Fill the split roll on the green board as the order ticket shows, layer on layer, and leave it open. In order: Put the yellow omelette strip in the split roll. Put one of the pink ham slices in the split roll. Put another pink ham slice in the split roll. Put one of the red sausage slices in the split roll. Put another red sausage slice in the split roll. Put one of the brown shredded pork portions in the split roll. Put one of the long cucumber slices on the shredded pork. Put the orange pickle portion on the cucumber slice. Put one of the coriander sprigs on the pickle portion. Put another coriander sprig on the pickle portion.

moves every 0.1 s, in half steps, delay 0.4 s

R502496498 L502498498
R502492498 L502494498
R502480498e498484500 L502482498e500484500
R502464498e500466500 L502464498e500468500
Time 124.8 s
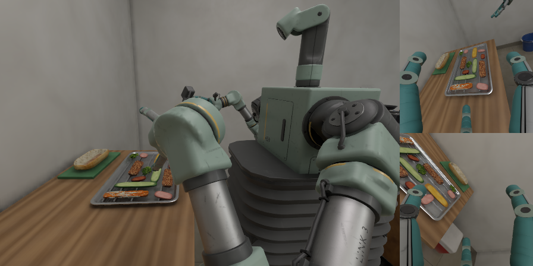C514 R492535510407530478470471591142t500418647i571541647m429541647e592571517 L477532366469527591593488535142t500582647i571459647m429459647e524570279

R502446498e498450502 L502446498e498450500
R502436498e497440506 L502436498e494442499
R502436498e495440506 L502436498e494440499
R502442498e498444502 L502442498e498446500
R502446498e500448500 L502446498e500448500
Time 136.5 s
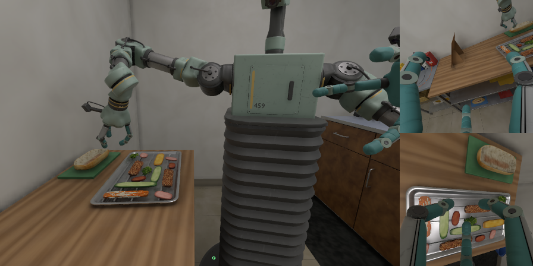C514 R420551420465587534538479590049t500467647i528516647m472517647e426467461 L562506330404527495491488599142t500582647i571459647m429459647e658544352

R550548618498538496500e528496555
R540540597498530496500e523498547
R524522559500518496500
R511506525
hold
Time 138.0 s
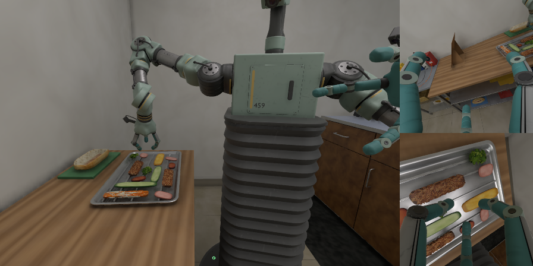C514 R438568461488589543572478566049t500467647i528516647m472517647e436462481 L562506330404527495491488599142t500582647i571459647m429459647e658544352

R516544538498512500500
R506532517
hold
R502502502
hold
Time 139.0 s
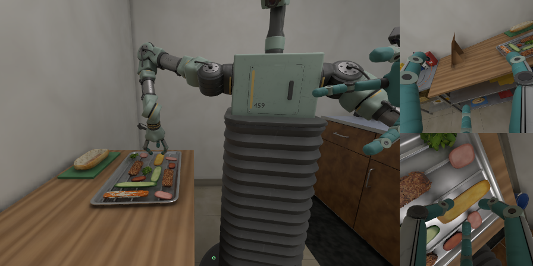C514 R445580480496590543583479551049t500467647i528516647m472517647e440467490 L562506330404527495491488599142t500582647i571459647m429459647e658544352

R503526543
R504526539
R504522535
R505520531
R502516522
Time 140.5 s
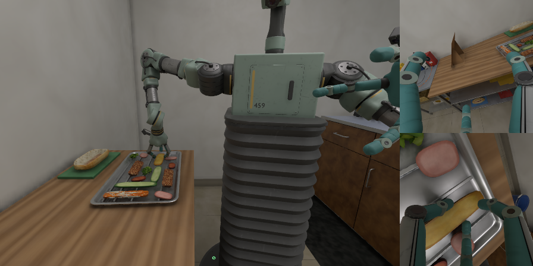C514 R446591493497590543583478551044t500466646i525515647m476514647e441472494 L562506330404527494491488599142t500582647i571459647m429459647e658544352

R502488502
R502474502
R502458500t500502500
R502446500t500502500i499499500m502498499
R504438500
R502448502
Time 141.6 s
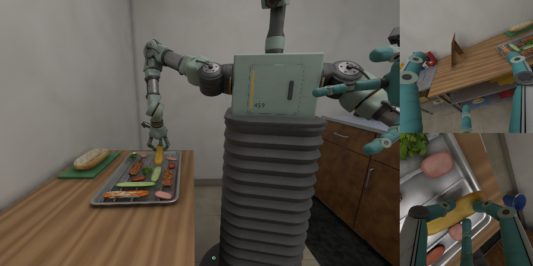C514 R446580493497590543583478551033t500471646i519511645m480513646e446462494 L562506330404527494491488599142t500582647i571459647m429459647e658544352

R502498500
R494488499
R478472496
R451460491
R421460483498500500500
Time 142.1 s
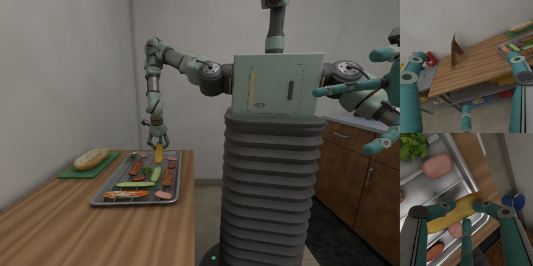C514 R446578493497590543583478551033t500471646i519510645m480513646e447460494 L562506330404527494491488599142t500582647i571459647m429459647e658544352

R398468477e489476469
R382476473496500502500
R376484470
R374486472496500502500
R376488472
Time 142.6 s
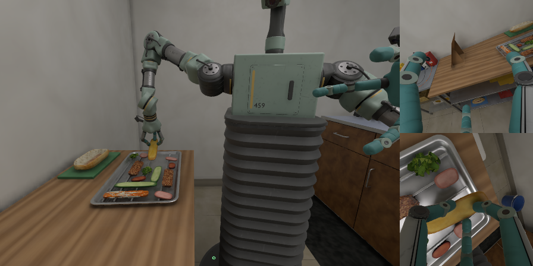C514 R436573491498590543583478551033t500471646i519510645m480513646e447455491 L562506330404527494491488599142t500582647i571459647m429459647e658544352

R376488472496500500500
R376488472e463538472
R376488470496498502500
R376490470496498502500
R376492472
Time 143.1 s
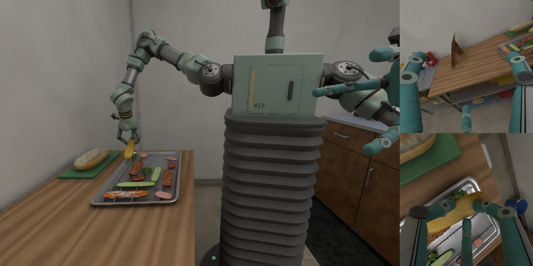C514 R409570485498591541583479552033t500471646i519510645m480513646e442455484 L562506330404527494491488599142t500582647i571459647m429459647e658544352

R384502475
R396514477498500502500
R419528483
R447536490
R474532497
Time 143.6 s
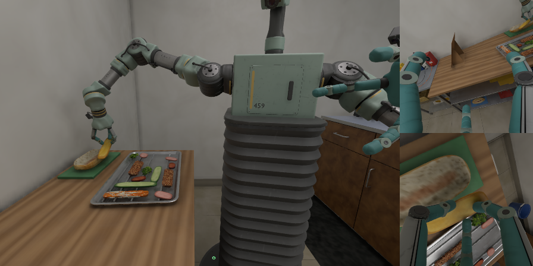C514 R382568479498592538583480552033t500471646i519510645m480513646e433465477 L562506330404527494491488599142t500582647i571459647m429459647e658544352

R490518499500498502500
hold
hold
hold
hold
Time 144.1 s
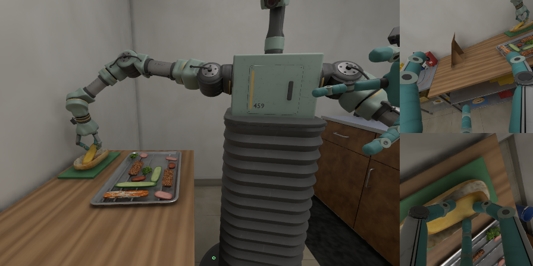C514 R367575476498593538583481553033t500471646i519510645m480513646e425479468 L562506330404527495491488599142t500582647i571459647m429459647e659544352

R506510503
R510520503498500500500
R510524503
R506520503
Rt500499500i503502501m499500500
Rt500496500i508505501m493503501
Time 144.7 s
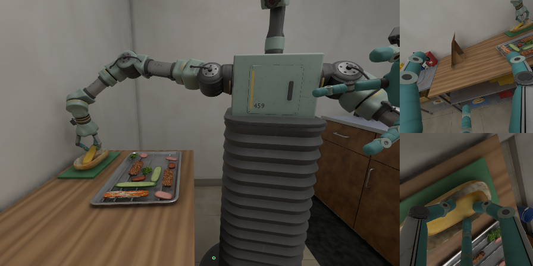C514 R367576476497593538583481553033t500471646i519510645m480513646e425480467 L562506330404527494491488599142t500582647i571459647m429459647e659544352

Rt500494500i512507501m489505501
Rt500494500i510506501m490505501
hold
hold
hold
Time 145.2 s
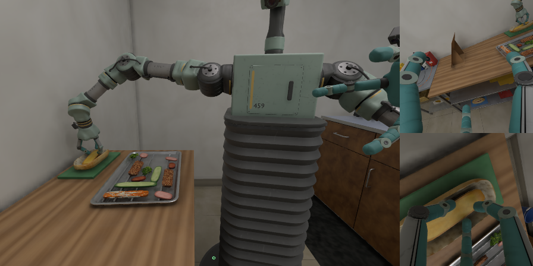C514 R368580476497593537583481553037t500470646i521512646m479513646e424482466 L562506330404527494491488599142t500582647i571459647m429459647e658544352

R504494502t500499501m498501500
R506472503
R513446505t500503501i497498500m502499500e515466526
R539426514502502504500t500503499i496498499m504498499
R568428523501502506500t500504499i495497499m506497499
R599452533503504508500i499500500m501500500
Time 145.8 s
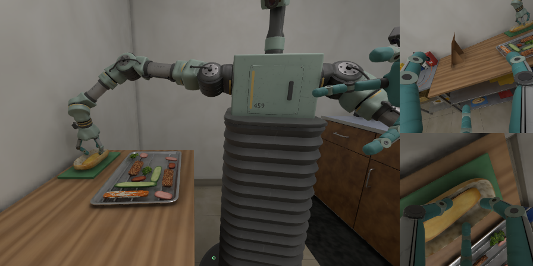C514 R368580476497593537583481553054t500464646i531518647m470517647e424482467 L562506330404527494491488599142t500582647i571459647m429459647e658544352

R617482537503504508500t500504499i497499499m503499499
R627506538503506508500t500501501i501500501m499500501e544444541
R627518538503506508500t500502500i497498500m503498500e540456539
R627520538503506508500t500499501i501501501m499500501e537466534
R626520540503504508500t500499500e531474530
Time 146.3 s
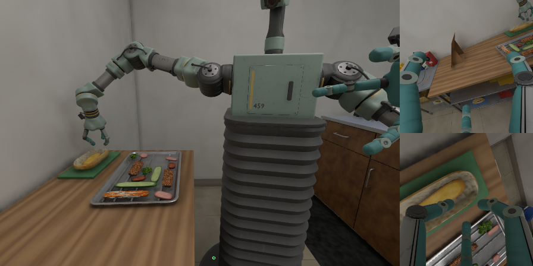C514 R377568479494592538584483552046t500468646i527515646m473515646e431468475 L562506330404527495491488599142t500582647i571459647m429459647e659544352

R623522538503504508500e527486529
R615526535503504508500m499501500e521500530
R590536526501504506500i501500500
R562538519502504504500
R533530510
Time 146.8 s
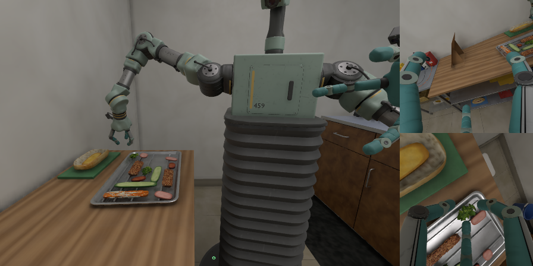C514 R404571487489590541586488549045t500469647i526516646m474515646e440457483 L562506330404527494491488599142t500582647i571459647m429459647e658544352

hold
hold
hold
hold
R502510514500502500500
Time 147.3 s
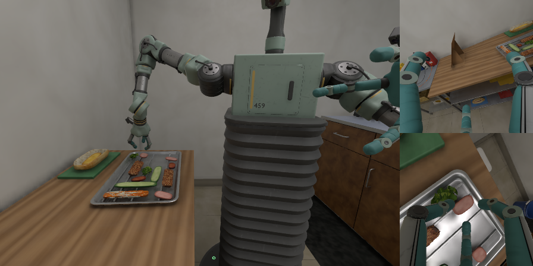C514 R422579492486589543588491547047t500468646i528516647m473516647e442460489 L562506330404527494491488599142t500582647i571459647m429459647e658544352

R503524526500504500500
R502534534500504500500
R500536534500506500500
R501534530
R501530524500504500500
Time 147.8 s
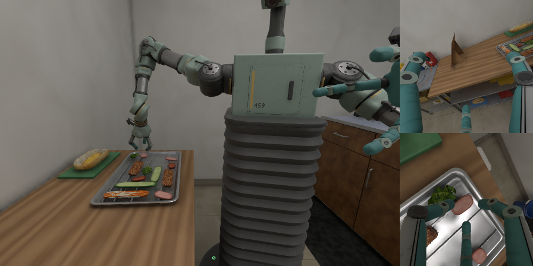C514 R423580493487589544588491546047t500468646i528516647m473516647e442461489 L562506330404527495491488599142t500582647i571459647m429459647e658544352

R502524516
R503518508
R504510504
R502504502
hold
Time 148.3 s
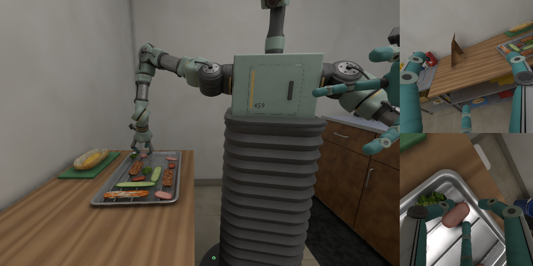C514 R423588500489589544590490543047t500468646i528516647m473516647e440468490 L562506330404527495491488599142t500582647i571459647m429459647e658544352

Rt500503500i496498500m503498500
Rt500511500i489494500m509494500
Rt500511500m509494500
Rt500503500i489494500m510494500
Rt500502499i499499499m501497499
